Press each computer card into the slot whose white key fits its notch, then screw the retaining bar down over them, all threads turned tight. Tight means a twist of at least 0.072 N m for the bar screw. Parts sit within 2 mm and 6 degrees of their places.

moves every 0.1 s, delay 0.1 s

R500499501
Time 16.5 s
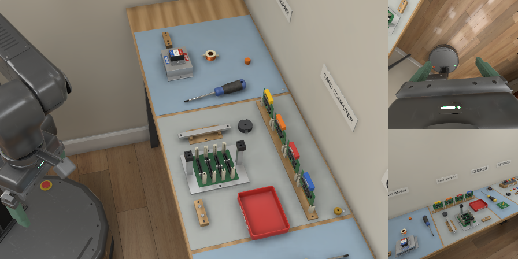C550 R430694370500600500458500409110e380607443

B502499504
B506495513
R500500500 B512491525
B519486538
B525483549
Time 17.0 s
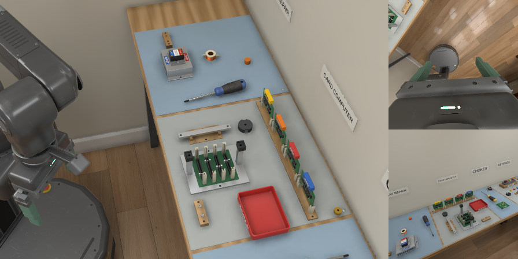C550 R439693371500600500465500406110e385607440

B529480558
B533478566
B536476572
B537475575
B538474576
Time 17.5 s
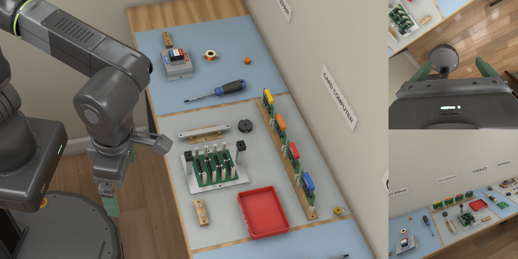C550 R473694378500600500489500401110e403607431

B538475576
B536476572
B533478566
B529480558
B524483549
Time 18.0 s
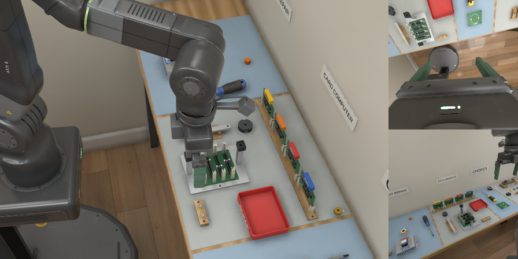C550 R505694395500600500515500401110e423607428

B518487538
B512491527
B506496514
hold
hold
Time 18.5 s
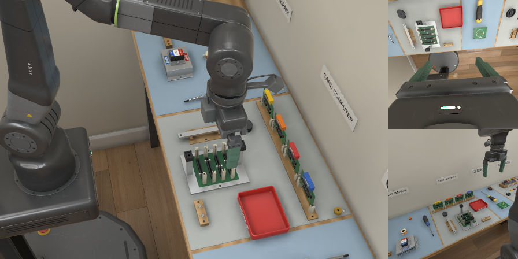C550 R514694402500600500524500403110e429607428

hold
hold
R499507507500500500460
R499515515500500500460
R499526524500500500460
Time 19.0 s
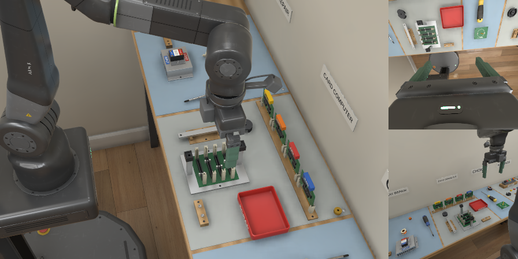C550 R513697405500600500523500403109e430607429

R499534531
R498539535500500500477
R498539536
R499539535
R499538535
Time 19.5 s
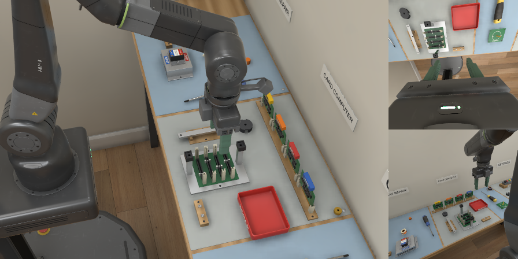C550 R513717423499600500523500403064e436609433

R499538535
R499537534
R499529527
R499519518
R499509509
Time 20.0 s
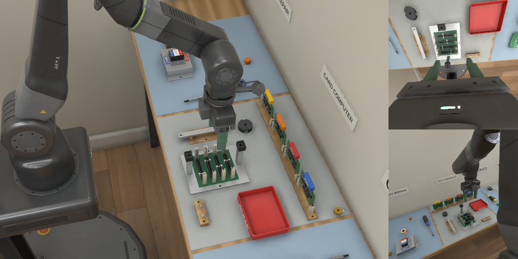C550 R513734439499600500523500403064e446612440

hold
hold
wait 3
R498499500
hold
hold
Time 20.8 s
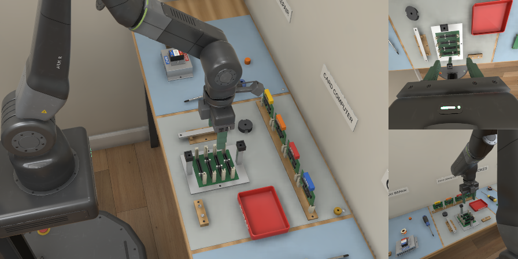C550 R513735439500600500523500403064e446612441

hold
R504502509500500499500
R510506520500500497500
R518510534501499496500
R523512543501499496500
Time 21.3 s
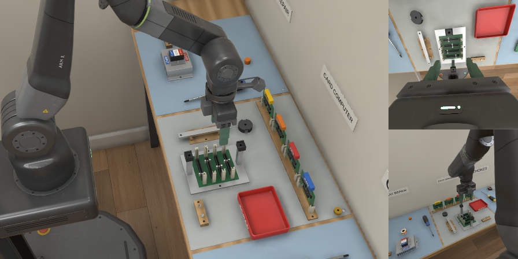C550 R517737448503600500524500403064e449614444

R525514547501500496500
R526514548502500495500
R526513548502500495500
R525513547502500495500
R525513547502500495500
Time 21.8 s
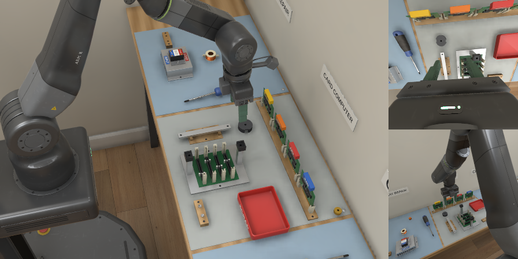C550 R532745474511599502524500403064e460623458

R525513546502500495500
R520510537501500496500
R514507525501500497500
R506503512
R502500503
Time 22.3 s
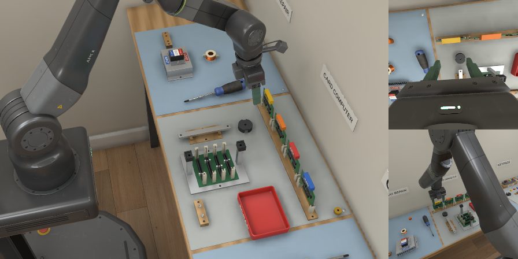C550 R541750491516599504524500403064e466631468

hold
hold
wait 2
R499499499500500499500
hold
R499499499
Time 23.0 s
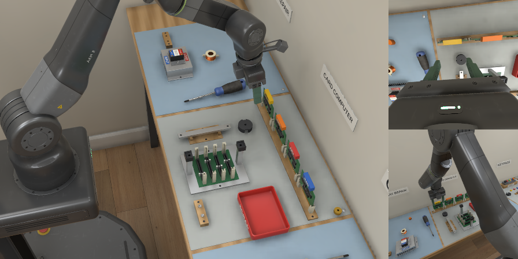C550 R541750491517598504524500403064e466630468

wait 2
R505501500500500502500
R512503502499500504500
R519506504498500507500
R523507504498500508500
R519508503499500506500
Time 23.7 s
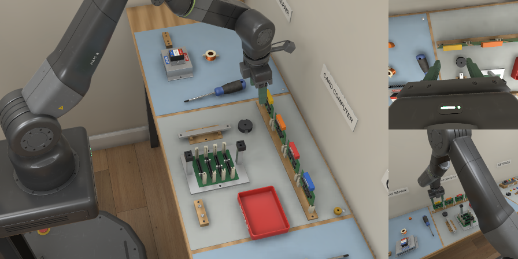C550 R548752492510600502524500403064e474638470

R511508502500500503500
R505509501
R503510500500500500500
R502506500
hold
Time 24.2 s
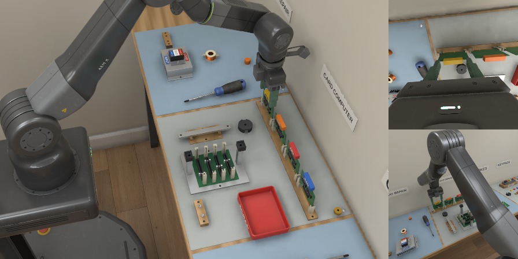C550 R553758493505600501524500403064e478644471

hold
R499499499500500500460
R499500499500500500460
R499500499500500500460
R499499499500500500460
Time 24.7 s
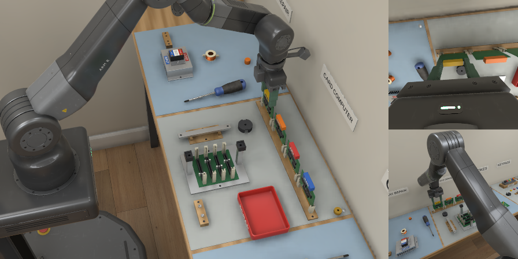C550 R553758493505600501524500403047e478644471

R499499499500500500490
R499499499500500500490
R499499500500500500490
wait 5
R499489499
R498478498
R496463497
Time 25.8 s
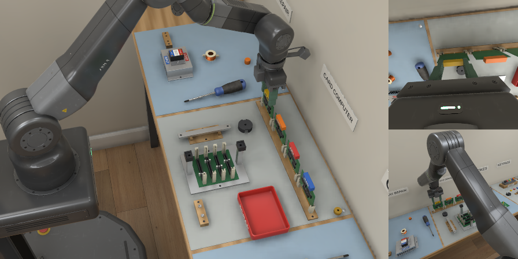C550 R553755493505600501524500403047e477641471

R494455494
R488457486
R480468476500500501500
R474481466
R470492460499500502500
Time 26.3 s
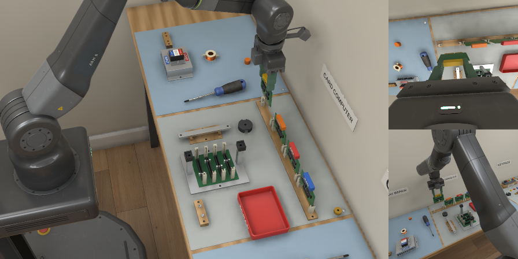C550 R546736486505600502524500403047e466628462

R468498458
R468499457
R467499457500500501500
R467499457499500502500
R468500458499500502500
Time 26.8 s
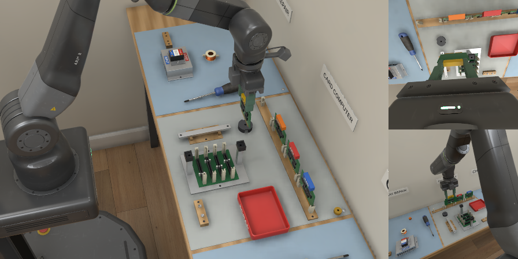C550 R529735463503600501524500403047e455618450

R469501459
R475508467500500501500
R482517477
R490521488499500501500
R496520495
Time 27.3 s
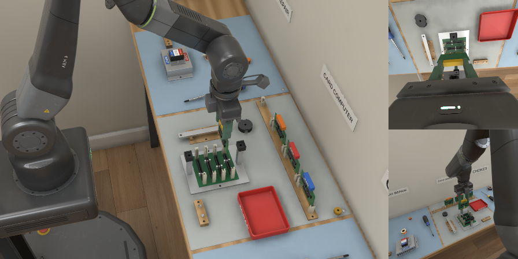C550 R516740446500600501524501403047e452615444

R499512499
R499504500
hold
hold
hold
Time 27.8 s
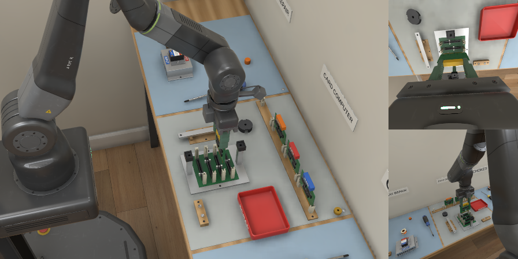C550 R516744445500600500524500403047e454617445

hold
hold
R500499501
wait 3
R498507500
R498514500
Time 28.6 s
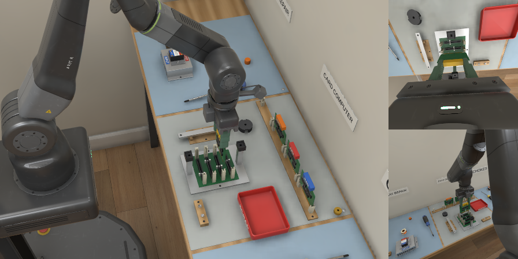C550 R516746445500600500524500403047e455617445

R498516500
R499514499
R499513499
R499513500
R499514500
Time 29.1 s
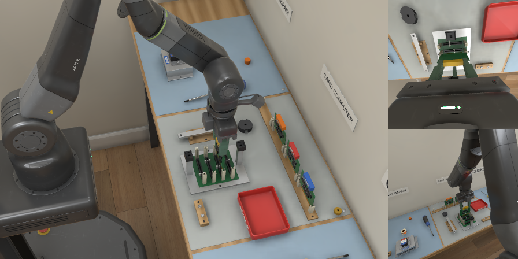C550 R516754445500600500524500403047e461621447

R499513500
R499511500
R499510500
R499509499
R499512499
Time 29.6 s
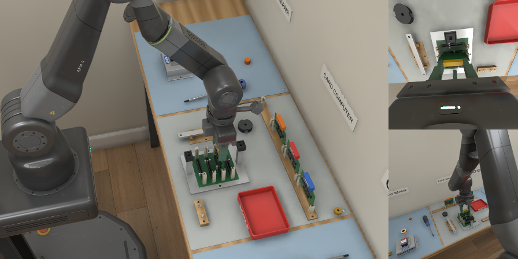C550 R516759445500600500524500403047e464623448

hold
hold
R499503500
R499500500500500501517
R499499500
R498499500500500500500
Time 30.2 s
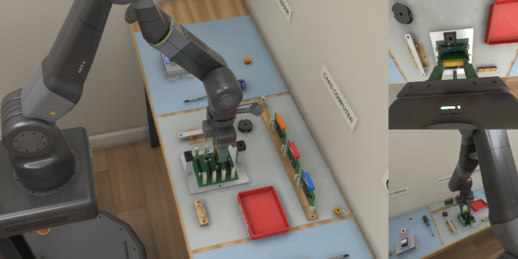C550 R516759445500600500524500403047e465624448

hold
hold
hold
R500491500
R500483500
R504478503500500499500
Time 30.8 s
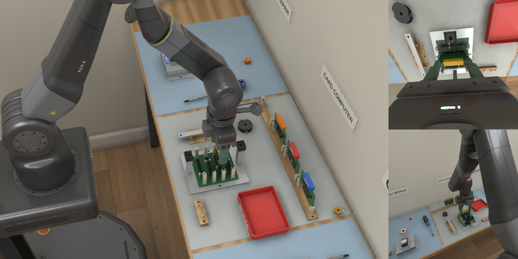C550 R516757446500600500524500403064e462622447

R510479507
R521486515501500497500
R532495522502500494500
R538499526502500493500
R539500527501500494500
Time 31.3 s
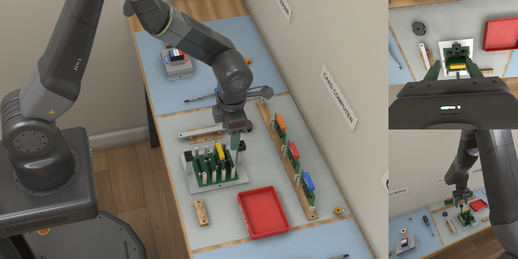C550 R527750453506600502524500403064e463623450

R539500527501500494500
R537500525502500494500
R529499519502500495500
R519499513501500496500
R509499506
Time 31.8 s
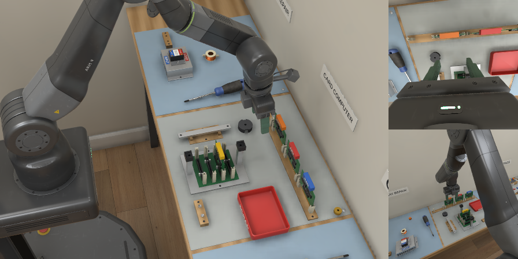C550 R546750466515599504524500403064e470629456

R502499502
hold
hold
R505501501500500501500
R512503502499500504500
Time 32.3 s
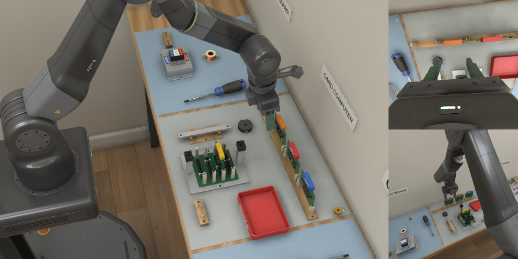C550 R549750467516599504524500403064e471630456

R519506503498500507500
R522508504498500508500
R517508504499500506500
R511508502500500503500
R506509501500500501500
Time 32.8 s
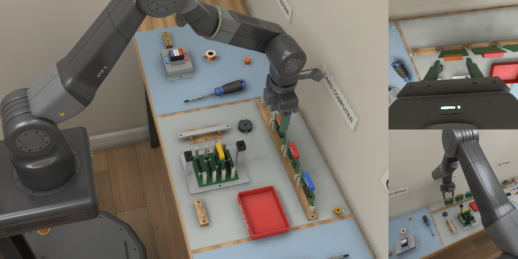C550 R558755469505600502524500403064e481640458

R503510500
R501506500
hold
hold
R499499500500500500460
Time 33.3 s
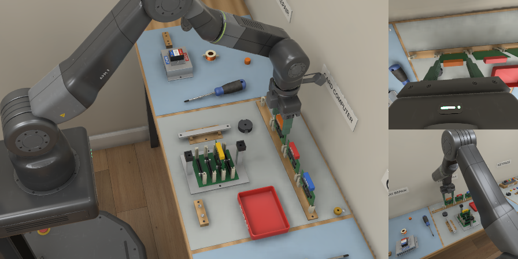C550 R559758469505600501524500403064e483643459

R499499500500500500460
R499500500500500500460
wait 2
R499499499500500500460
R499499500500500500490
R499499500500500500490
R500499500500500499490
hold
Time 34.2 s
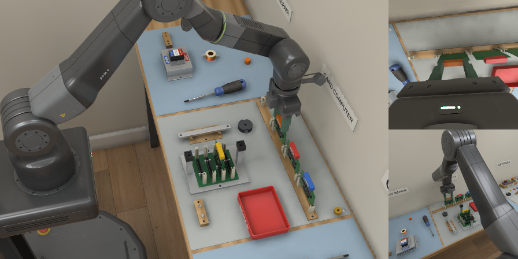C550 R559758469505600501524500403047e483643459

R499499499500500500500
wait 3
R499488500
R498476499
R495461498
R491452495
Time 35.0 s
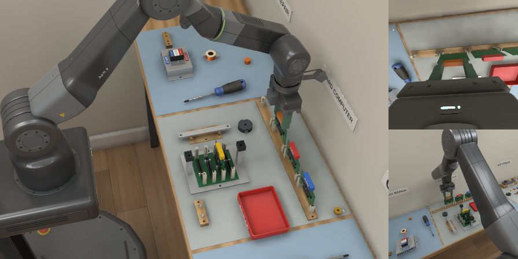C550 R559751469505600501524500403047e479638458

R480457488
R468470481500500501500
R458484475499500502500
R453494472499500503500
R452499471
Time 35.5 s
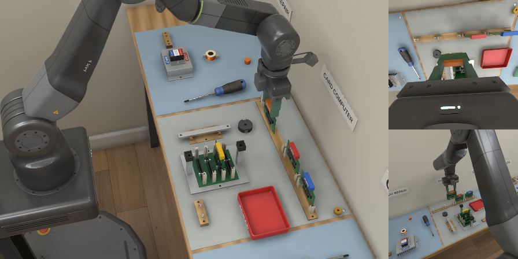C550 R543735460503600501524500403047e463623450

R453501471499500502500
R460507475499500502500
R470515482
R483521490500500501500
R493521496
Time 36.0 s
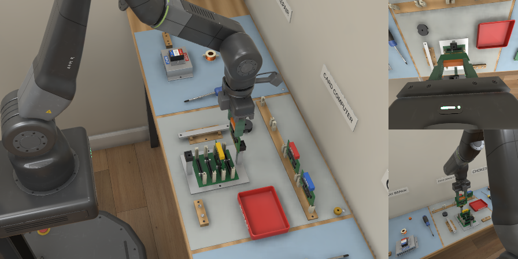C550 R523739447501600500524500403047e456618445

R499514499
hold
hold
hold
R499507500
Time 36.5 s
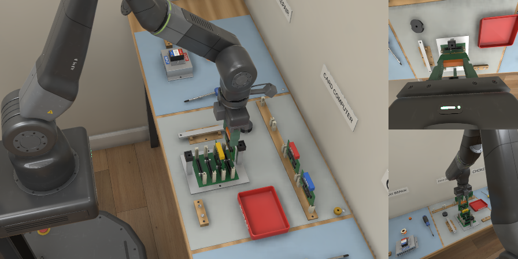C550 R523744447500600500524500403047e458619446

R499514500
R499516500
R499514500
R498513500
R499513500
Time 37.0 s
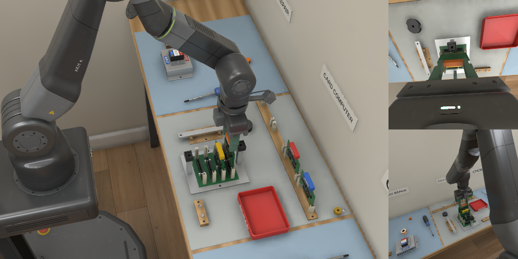C550 R522752447500600500524500403047e463622447

R499514500
R500513500
R499511500
R499510499
R499510499
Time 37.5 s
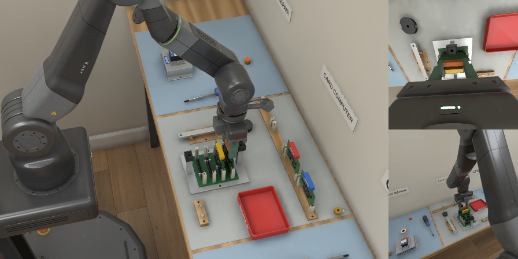C550 R522758447500600500524500403047e467625448

R499511500
R499509500
R499508500
hold
hold
R499504500
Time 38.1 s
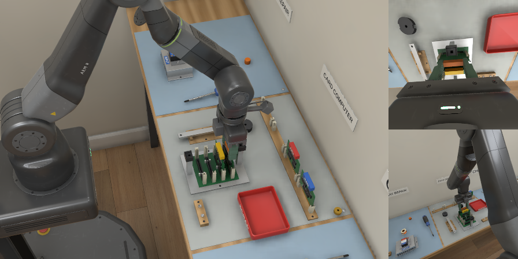C550 R523759447500600500524500403047e468626448

R499500500500500500517
R499499500
hold
hold
hold
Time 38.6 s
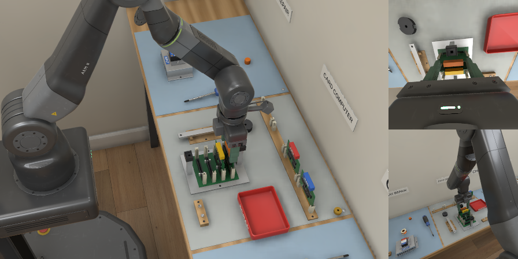C550 R523759447500600500524500403064e468626448

hold
R499489500
R500480499
R506477498500500499500
R516481497500500498500
R531489495501500495500
